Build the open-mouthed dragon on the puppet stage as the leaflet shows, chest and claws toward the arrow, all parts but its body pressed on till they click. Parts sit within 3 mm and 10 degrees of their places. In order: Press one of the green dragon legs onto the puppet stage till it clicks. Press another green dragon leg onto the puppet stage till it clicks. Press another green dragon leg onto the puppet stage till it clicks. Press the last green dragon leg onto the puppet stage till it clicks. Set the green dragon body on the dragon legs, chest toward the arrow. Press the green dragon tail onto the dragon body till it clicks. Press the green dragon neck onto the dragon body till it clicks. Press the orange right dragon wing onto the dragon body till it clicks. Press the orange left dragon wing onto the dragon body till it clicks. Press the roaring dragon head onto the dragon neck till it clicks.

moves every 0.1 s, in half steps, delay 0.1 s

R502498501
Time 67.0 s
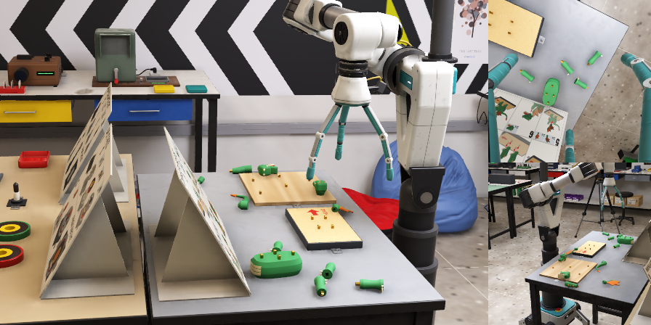C517 R561615619500600500505500400175t500404700i583548700m417548700e543540709

R503492500
R503480500e497490500
R504462501e498476499
R504444501e499462502
R504432501e500456500
R502430501e500454500
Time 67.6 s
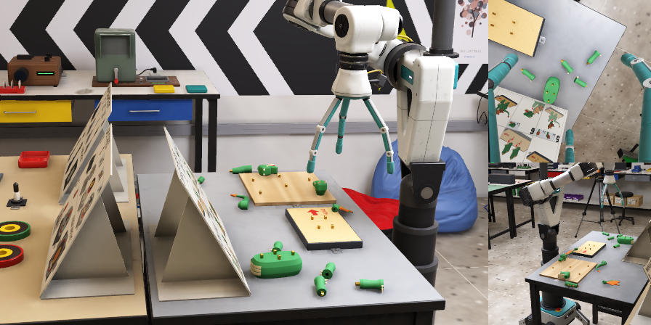C517 R561610619500600500505500400175t500404700i583548700m417548700e543536709

R502434501e500454500
R502442501e499456502
R502446501e499456502
R502448501e497456500
R502454501e497454500
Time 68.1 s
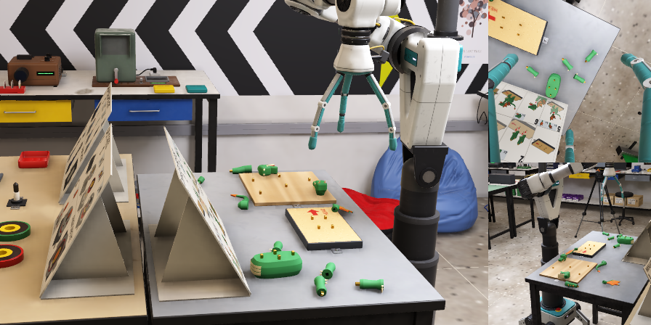C517 R561597619500600500505500400175t500404700i583548700m417548700e544527709

R502468501e497466500
hold
hold
hold
hold
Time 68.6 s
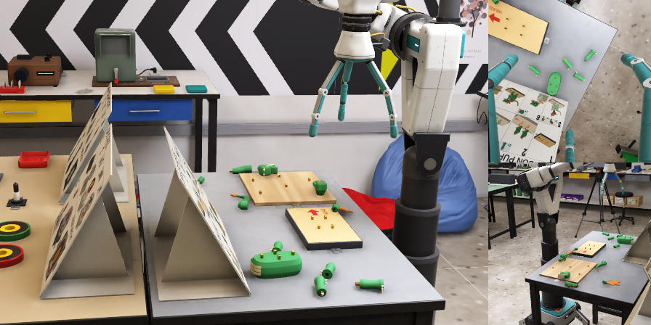C517 R561591619500600500505500400175t500404700i583548700m417548700e543521709

R503508502496486502500t500501500i499500500m501500500
R504524505493472502500t500507500i494497500m506497500
R503544510488448506500t500512500i490494500m510494500
R500560513484430508500t500511500i490494500m510494500
R501572516483418512500t500511500i491494500m509494500
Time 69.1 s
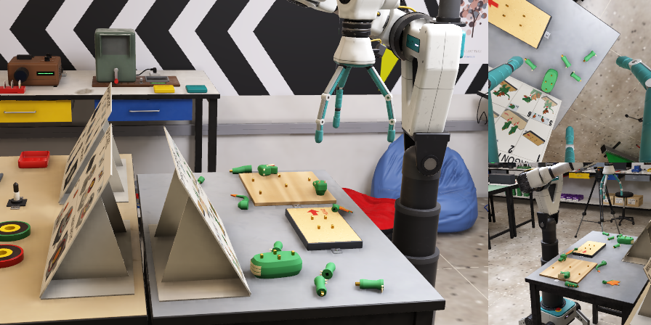C517 R561596619499600496523496403159t500414700i574543700m426543700e541523711

R502576517481412515500t500511500i491494500m509495500e456548547
R502580517481410518500t500511500i491495500m509495500e461544548
R502580517481408521500t500511500i490495500m510495500
R504580518483408525500t500511500i490495500m510494500
R502580517484410528500t500511500i490495500m509494500
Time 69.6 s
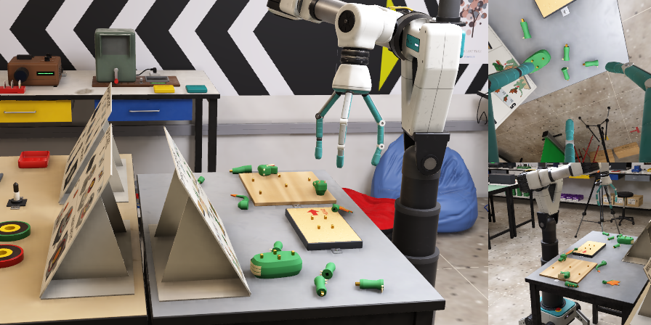C517 R560612621494598481575492435124t500432700i560534700m440535700e533532720

R502580517484410531500t500511500i490494500m510494500
R502582517486412532500t500511500i490494500m510494500
R502582517486412535500t500511500i490494500m510495500
R502582517487412538500t500512500i490494500m510494500
R503582515489414542500t500512500i490494500m510494500
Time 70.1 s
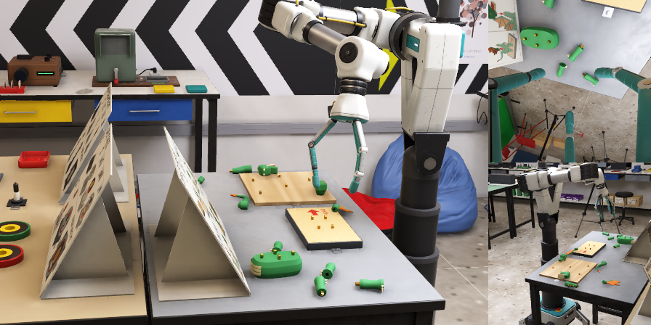C517 R559628624489593466599508491087t500451700i543525700m456525700e527541728

R503582515490416543500t500512500i490494500m510494500
R502582514490418546500t500512500i490494500m511494500
R503582515491418548500t500511500i489494500m511494500
R502582514491418551500t500506500i495497500m505497500
R503582515492420554500t500503500i495497500m505497500
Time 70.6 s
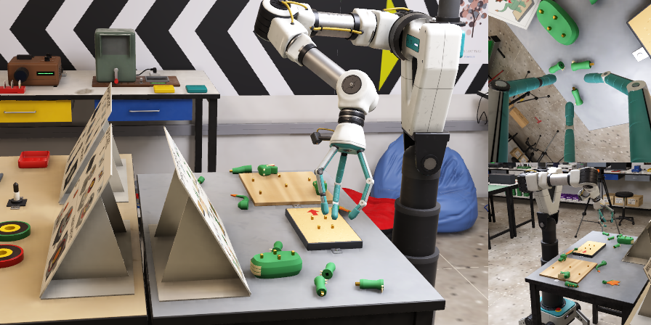C517 R559644626485587452581538545049t500470700i527516700m473516700e525548733

R502582514492424554500t500507498i492496498m508496498
R502578514494430554500t500501500i498499500m502499500
R502566511495442546500t500499500e496554512
R503550510497454538500e497560518
R502530504497472523500i501500500e495548524
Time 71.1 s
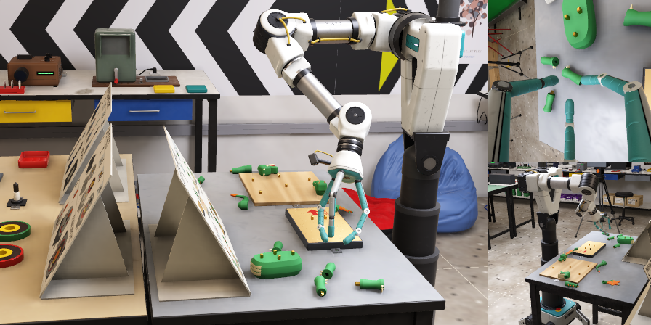C517 R559659628482578441533562571042t500473699i524514700m476514700e524556734

Re498526513
R501504498
hold
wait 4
R504498495
hold
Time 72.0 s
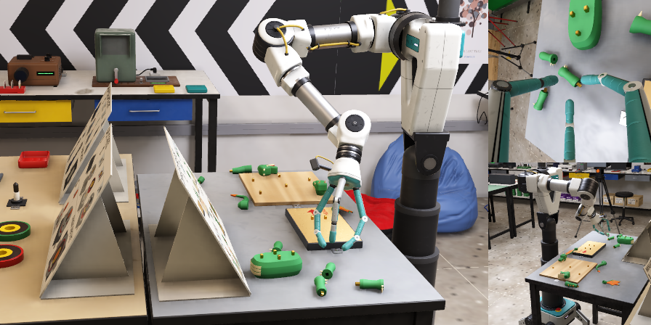C517 R559662628481577438522564573043t500472699i524514700m476514700e524562736

hold
hold
hold
R500514487t500501500i499499500m502499500
R497530475t500508498i489494497m511493497e506542492
R495546464t500502500i498499500m502498500e509572494
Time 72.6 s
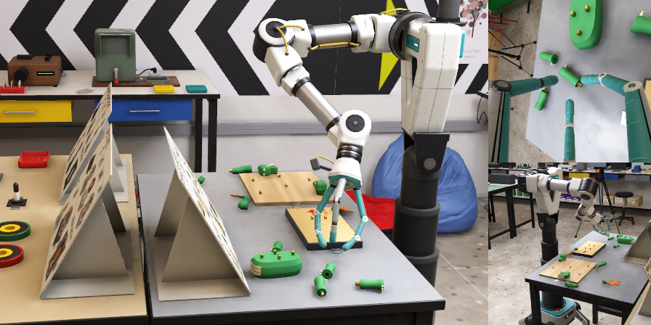C517 R559662628481576438522564573042t500472699i524514700m476514700e524563735

R493550462t500505499i493496498m507496498e512586501
R494544465t500498501i504502501m496502501e512580504
R495536474t500501501i499500501m501500501e512564504
R497524480t500503501i499499501m502499501e509542502
hold
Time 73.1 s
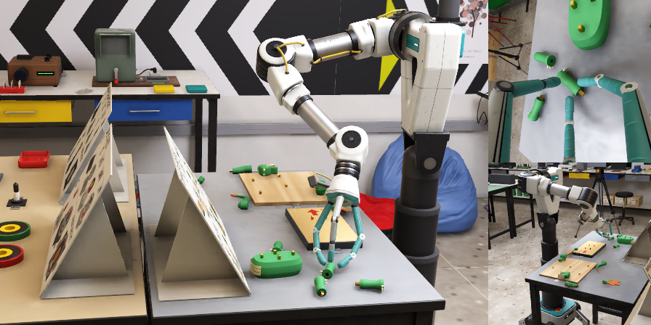C517 R557671621482577438522564573032t500476699i519511699m481511699e526577734

R501506496t500505500i496498500m504498500
R501502498t500505500i496498500m504498500
Rt500501500m504498500
Rt500506498i493497498m507496498
Rt500508497i491495496m509495496
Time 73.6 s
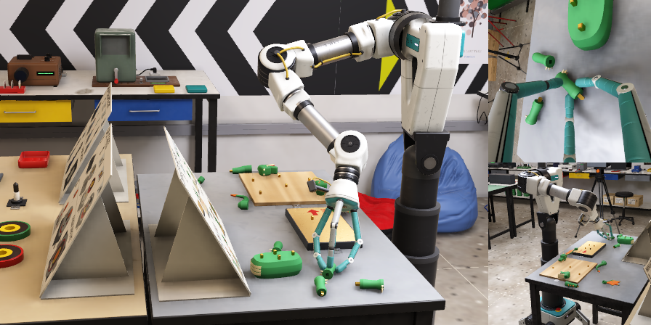C517 R557673620481576438522565573023t500481700i516509700m486508700e527579735

R501500498t500509498i491495497
R501492498t500509498i490495497m510495497
R504480498i488496496m512496496
R504464498t500507498i486495496m514495496
R502452497t500506498i484494495m516495495
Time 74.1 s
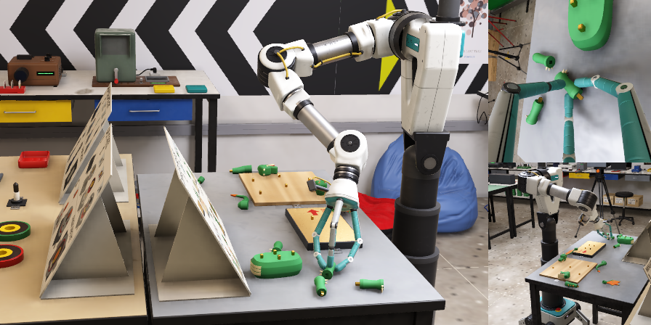C517 R557671620482576438522564573016t500487698i515507699m487506699e526578735

R501448498t500506498i482493494m518494494
R501450498t500506498i481493493m519494493
R503464500t500507498i479493492m521493492
Rt500508497i477492491m522493491
Rt500508497i476492490m524493490
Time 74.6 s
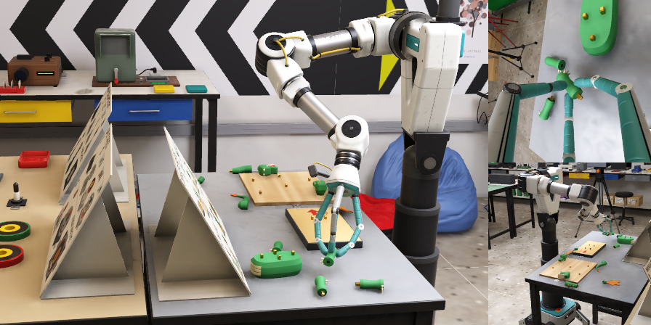C517 R557662620481576438522564573014t500489698i514507699m487506699e525570735

Rt500509497i474491490m526492490
Rt500509497i472491489m527492489
Rt500510497i471490488m529491488
R501492506502502497500t500511496i469490487m531491487
R500482520508506489500i468489486m532491486
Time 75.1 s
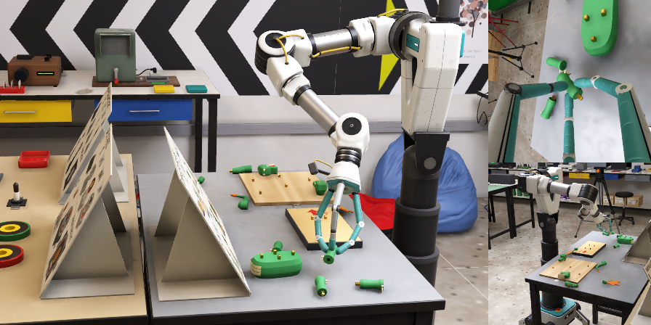C517 R557662620481577438522564573013t500491697i514507699m487506699e525570735

R499466542517510475500t500512496i466489485m534490485
R498450566526516462500t500512496i464488484m535489484
R496444585534520453500i463487482m537488482
R497444596540524447500t500512495i461486481m539488481e501344538
R498456602544526445500t500513495i460485480m540487480
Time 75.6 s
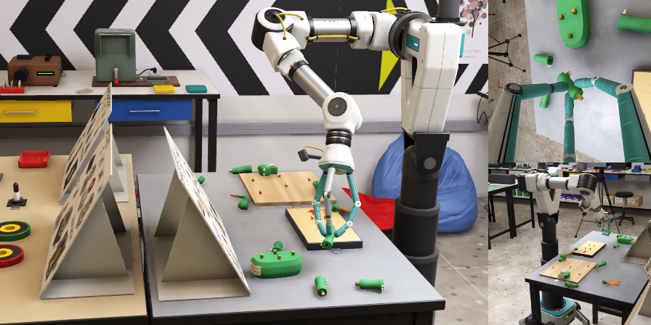C517 R557655632494587451541547578012t500492697i514507699m488506699e523555739

R498468602546528447500i458485479m542487479
R497478600547530448500t500514495i457485478m543486478e515412519
R497488600550530450500m543487478
R499494600552530452500t500513495i458486479m542488479
R503500602555528454500i459486479
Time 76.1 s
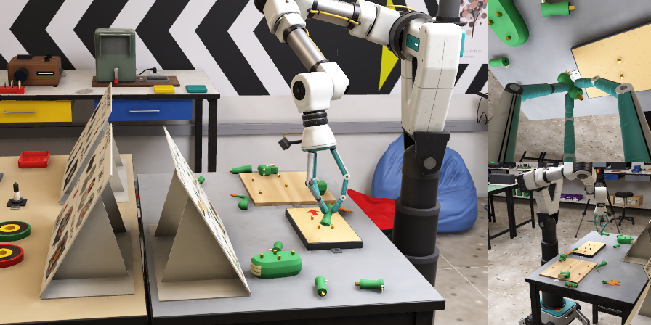C517 R557651655520596479566503575012t500493696i514507699m488507699e525533745

R503506602557528455500t500512495i459487479e488542519
R503516602558526456500t500511496i458487479m542488479e489548512
R501526601561526459500e491552496
R499536600562524462500t500510497m542489479e491562488
R499536587557520468500i458487479e493560482
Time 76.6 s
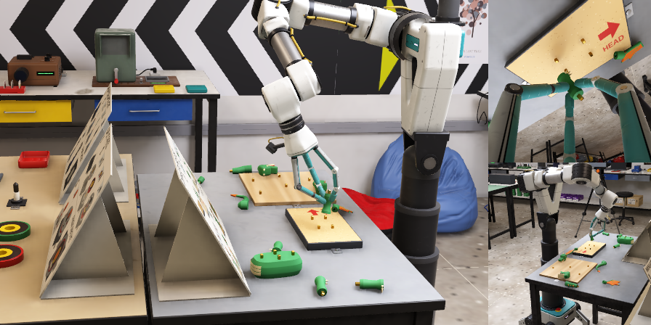C517 R558653677546588508573457553012t500493696i514508699m488507699e523540750

R500532570545516477500t500509497e495552484
R501522548532510484500i457488479m543489479e498534486
Re499522492
Rt500508498m543490479
hold
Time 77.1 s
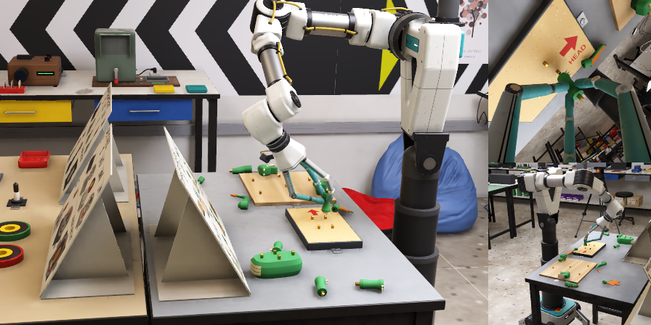C517 R559658690560577524569436533012t500493697i514508699m488507699e522548747

hold
Rt500507497m544490478
Ri456489478
R504502498499500504500
R504504498500500507500t500506498
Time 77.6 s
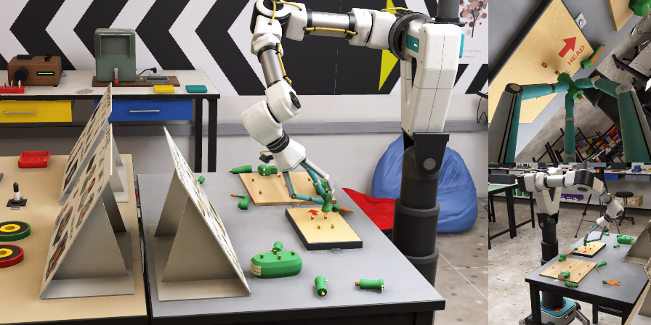C517 R559658691560576524569436532012t500492697i514508699m488507699e522549747

R504506498498500509500
R502506497
R502510497498500506500
R502512497
R504516498
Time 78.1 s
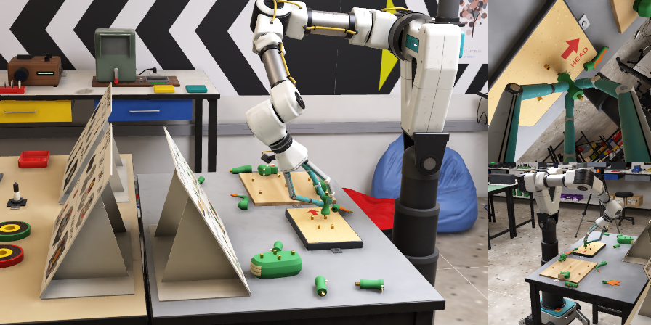C517 R559660690556579524572439533012t500492697i514508699m488507699e522548747

R502516497
R501512498
R501506498t500506499
hold
hold
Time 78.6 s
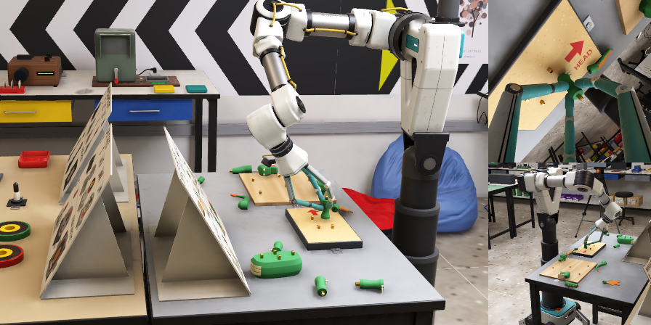C517 R559663690556580523572439533012t500492697i514508699m488507699e522550747

hold
hold
Rt500506498
hold
R503498500
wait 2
R503506500t500508497i450485472m549487473
R503514500t500509497i449485471e500506493
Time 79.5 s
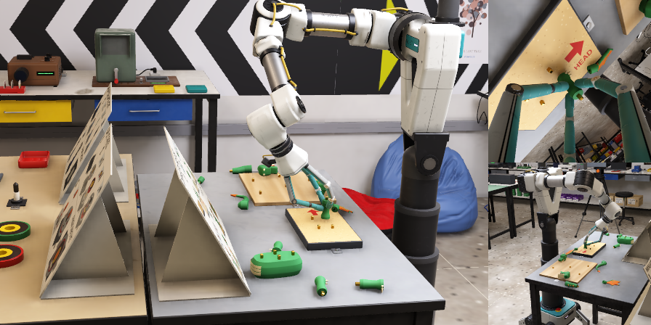C517 R559663690556580523572440533012t500492697i513508699m488507699e522549747

R503522500t500508497i451487473m548488474
R503522500
R503516500t500506499m549487474
R504504501t500522489i461475478m540475477
R506494502
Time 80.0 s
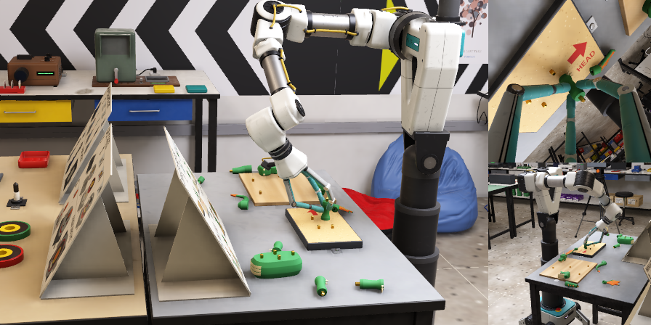C517 R559664690556579523572439533011t500495696i513510698m488509698e522551746

R506488502i460475478
R504488501i460478478m540478478
Rt500523489i460480479m540480479
Rm540482479
hold
hold
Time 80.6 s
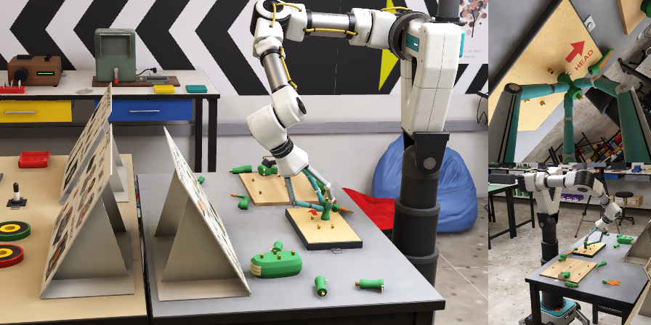C517 R559663690556580523573440533011t500493696i513506698m487505698e522550747

R503496500
R503500500t500518492i469486486m531486486
Rt500506497i489495496m511495496
Rt500499500i501500500m499500500
Rt500498501i501500500m499500500
Ri501501500m499501500
Rt500498500i501501500m499501500
Rt500493501i505503500m496503500
Rt500487502i505504500m494505500
Rt500489502m496505500
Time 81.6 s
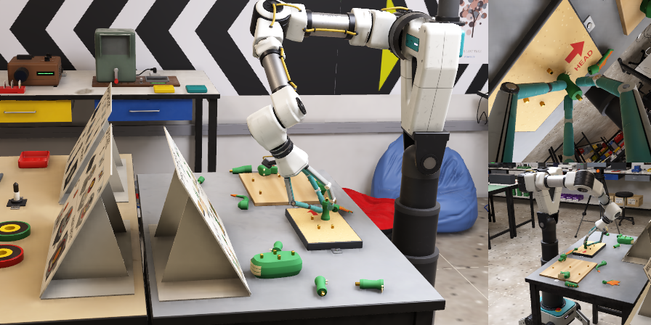C517 R559663691556580523572439533023t500485697i518509699m482508699e522550747

Rt500494502i501502501
Rt500498501
Rt500499501
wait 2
R500498497i500501500
R495490496
R488480493e501490496
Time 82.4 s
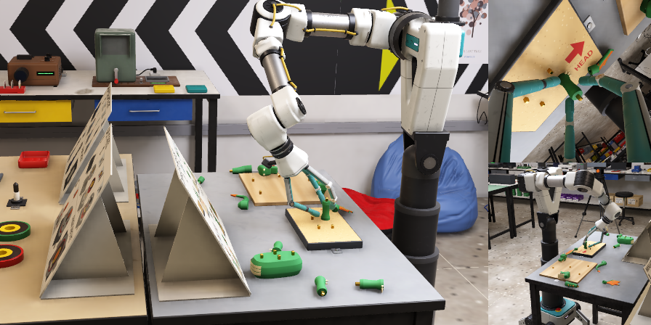C517 R559663691556580523572439533035t500476700i521512700m479512699e522550746

R478464489e501484498
R472454484e502478497
R469452484e502478497
R471456485
R483470489
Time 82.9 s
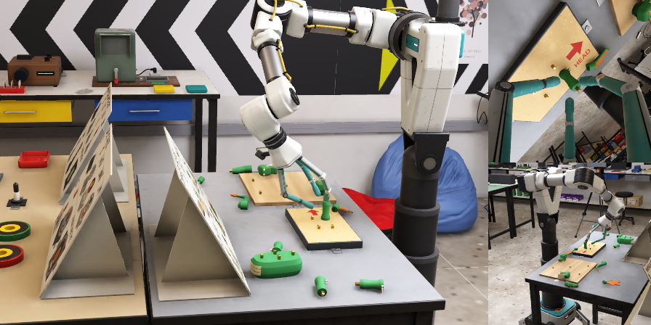C517 R554656688556580523573440533035t500476700i521512700m479512699e522546746

hold
hold
R501496498
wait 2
R498500493490496503500t500496500i504502500m497502501
R492502487480490507500
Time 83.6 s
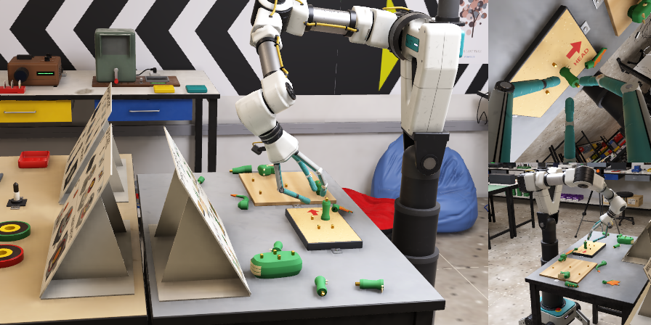C517 R552653688556580523572440533035t500476700i521512700m479512699e523545746

R487504478465482513500
R480504470453478519500e497488550
R477506465443472525500e498484562
R475506461438468528500e499488567
R473508459437466533500e501490568
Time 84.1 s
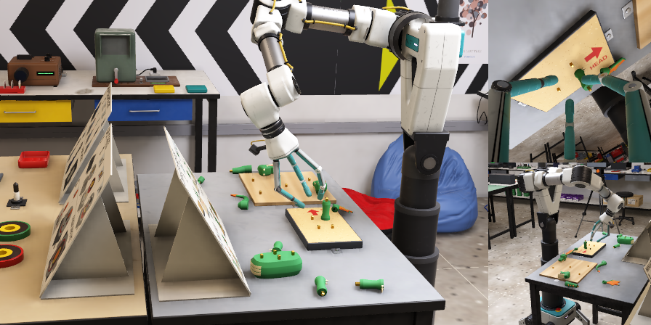C517 R548655683546588510572456554043t500472700i524514700m477514700e522543753

R473508459439466534500
R473510457441466538500
R474512458444464540500
R474512458445464543500
R476512459446464544500
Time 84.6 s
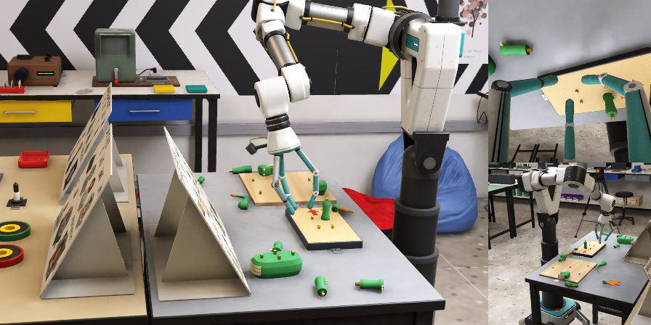C517 R540658672523595477559505581043t500472700i525514700m477514700e523542768

R477512457448466548500
R479512459450466550500
R479514459453468552500
R479514461457470550500
R481512468465478543500
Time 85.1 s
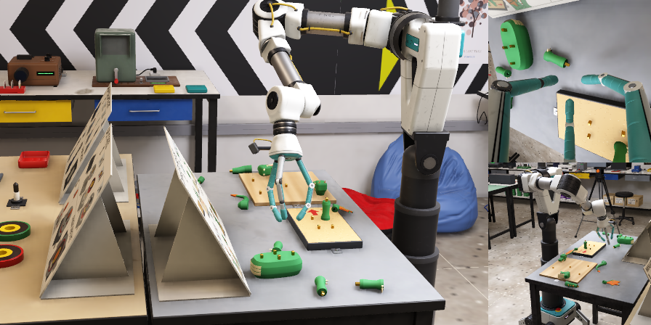C517 R533661662501586449529548583043t500472700i525514700m476514700e524559781

R484510475473484535500
R491506483483490522500
R497502490490496513500
R499500494
hold
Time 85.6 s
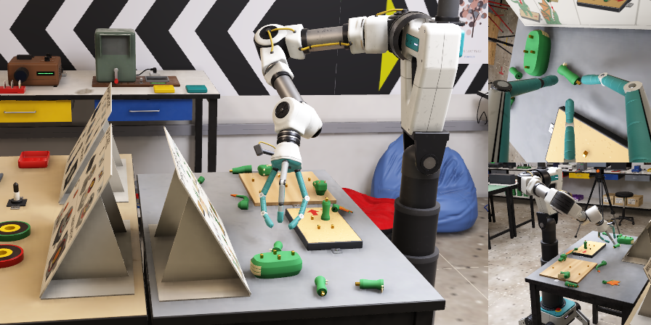C517 R530662657491577437511564576043t500472700i525514700m476514700e527573787

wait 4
R502498497
hold
hold
R499514484t500502499i498499499m502498499
R499530472t500509498i489493497m512493497
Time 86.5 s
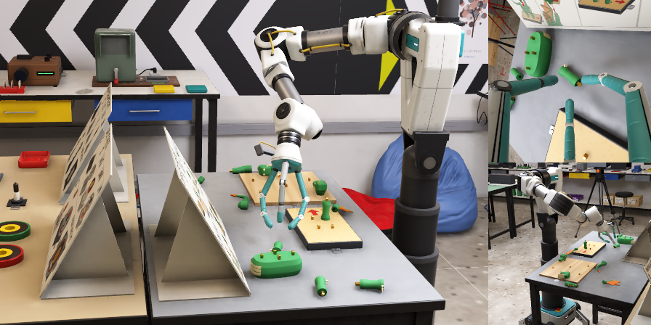C517 R529662657491576436510565576043t500472700i525514700m476514700e527573787

R497544460t500502500i498499500m502499500
R497548458t500506499i493496498m508496498
R499542462t500498501i503502501m495503501
R499534469t500500501i500500501m501499501
R500522480t500502501i499499501m501499501
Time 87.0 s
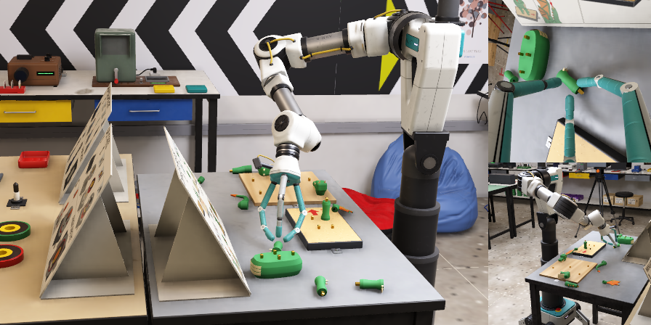C517 R528670651491577436510564576027t500479698i517510698m484509698e526580780

R500512490i497498501
R501506496t500505500i496498500m504498500
R502504497t500505500i496498500m504498500
Rt500505500i499500500
Rt500507498i491495497m509495497
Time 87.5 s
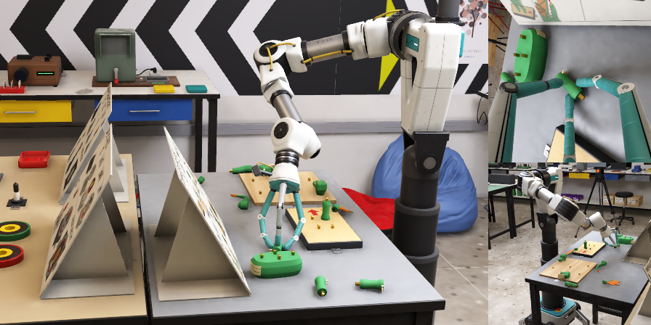C517 R528672648491576436510565576022t500482700i516509700m486508700e526582778

hold
R501500498
R503492500t500507497i491496497
R503480500t500508497i489495496m510495496
R501464498i487495495m513495495e495476506
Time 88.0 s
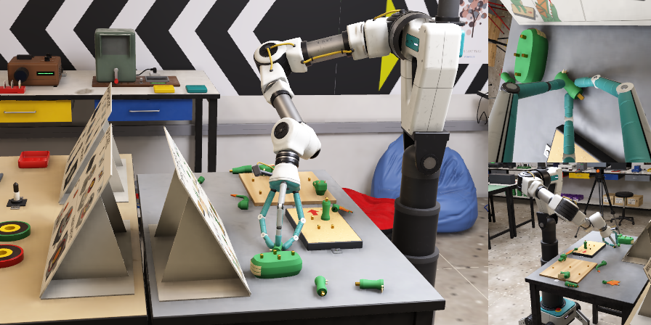C517 R528672648491576436510565576017t500486698i515507699m486506699e526582778

R501452498t500504499i485494495m515495494
R503448500t500504499i484494495m517496494
R501448498t500505499i482494494m518496494
R503464500t500506498i480494493m519495493
R501478498t500507498i479493492m521495492
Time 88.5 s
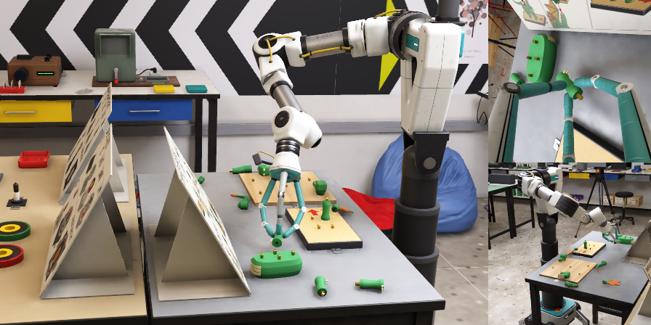C517 R528663648490576436510565576015t500488697i514507699m487505698e525575779

Rt500508497i477492491m523494491
Ri476492491m524494491
Rt500508498i474491490m526493490
Rt500508498i472491489m528492489
R506492499504502495500t500509497i470490488m529492488
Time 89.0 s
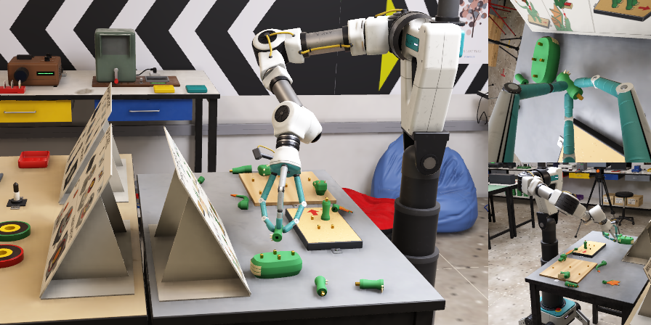C517 R528662648491576436510564576013t500490697i514507699m487506698e525574779

R512482504508506486500t500510496i469490487m531491487
R522466511517512475500t500511496i467489486m532491486
R531452519528518463500i466488485m534490485
R541446526538524453500t500511496i464487484m536490484
R545448530544528448500i463486482m537489482e499326419
